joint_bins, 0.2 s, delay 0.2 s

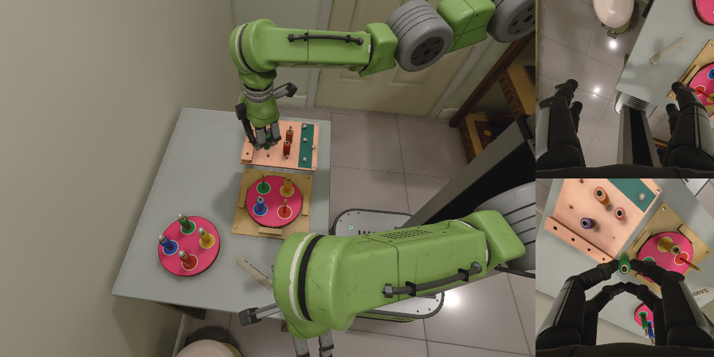R joints -18 2 61 38 44 -126 -64, 538 -49 137, 0 0 -100, -59 81 0, 10, tips 18 -13 146, 18 13 145, -18 6 143, -18 -6 143. L joints 21 -29 78 61 124 142 -145, 426 330 165, -1 0 -100, 37 -93 0, 126, tips 18 74 147, 18 -74 147, -18 -74 147, -18 74 147. Torso joints 799. Base. Camera 468 393 696, 6 -51 -86, -99 -11 -1

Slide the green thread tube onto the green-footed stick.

120 145 120 114 124 136 158 0 128 128 128 128 128 128 128 128 128 128 128 128 128 128 128 128 128 128 128 255 128 128 128 128 128 128 128 128 128 128 128 128 128 128 128 128
